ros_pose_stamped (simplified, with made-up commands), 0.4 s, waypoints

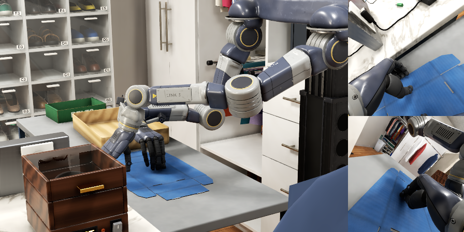R 486 -65 872, 1 49 -87, -1 87 49, 0, tips 14 50 119, 25 47 125, 3 52 124, -12 51 122, -28 53 110. L 620 -59 882, -27 -11 -96, -96 3 27, 32, tips 15 -24 124, 21 -70 125, 4 -72 125, -12 -71 121, -28 -72 109. Base. Camera 1221 1447 1466, -45 -86 -25, -88 47 -2
right_pose: {position: {x: 0.4855, y: -0.0647, z: 0.8719}, orientation: {x: -0.004, y: 0.968, z: 0.252, w: 0.008}}
right_gripper: {position: 0.0000}
right_thumb: {thumb_x: 0.0137, thumb_y: 0.0503, thumb_z: 0.1187}
right_index: {index_x: 0.0252, index_y: 0.0471, index_z: 0.1246}
right_middle: {middle_x: 0.0031, middle_y: 0.0515, middle_z: 0.1237}
right_ring: {ring_x: -0.0122, ring_y: 0.0509, ring_z: 0.1218}
right_little: {little_x: -0.0280, little_y: 0.0534, little_z: 0.1096}
left_pose: {position: {x: 0.6201, y: -0.0594, z: 0.8815}, orientation: {x: 0.695, y: -0.704, z: -0.054, w: 0.137}}
left_gripper: {position: 0.0322}
left_thumb: {thumb_x: 0.0147, thumb_y: -0.0238, thumb_z: 0.1245}
left_index: {index_x: 0.0208, index_y: -0.0702, index_z: 0.1253}
left_middle: {middle_x: 0.0042, middle_y: -0.0718, middle_z: 0.1253}
left_ring: {ring_x: -0.0120, ring_y: -0.0708, ring_z: 0.1215}
left_little: {little_x: -0.0279, little_y: -0.0724, little_z: 0.1093}
base: {forward: 0.0000, left: 0.0000, turn_left: 0.000}

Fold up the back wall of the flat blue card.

right_pose: {position: {x: 0.4834, y: -0.0649, z: 0.8573}, orientation: {x: -0.003, y: 0.970, z: 0.243, w: 0.000}}
right_thumb: {thumb_x: 0.0192, thumb_y: 0.0791, thumb_z: 0.1022}
right_index: {index_x: 0.0189, index_y: 0.0272, index_z: 0.1139}
right_middle: {middle_x: 0.0041, middle_y: 0.0410, middle_z: 0.1197}
right_ring: {ring_x: -0.0122, ring_y: 0.0512, ring_z: 0.1218}
right_little: {little_x: -0.0280, little_y: 0.0533, little_z: 0.1096}
left_pose: {position: {x: 0.6112, y: -0.0599, z: 0.8853}, orientation: {x: 0.695, y: -0.703, z: -0.058, w: 0.141}}
left_gripper: {position: 0.0206}
left_thumb: {thumb_x: 0.0148, thumb_y: -0.0236, thumb_z: 0.1245}
left_index: {index_x: 0.0208, index_y: -0.0705, index_z: 0.1255}
left_middle: {middle_x: 0.0041, middle_y: -0.0692, middle_z: 0.1251}
left_little: {little_x: -0.0278, little_y: -0.0722, little_z: 0.1093}
base: {forward: -0.0002, left: -0.0002, turn_left: 0.000}
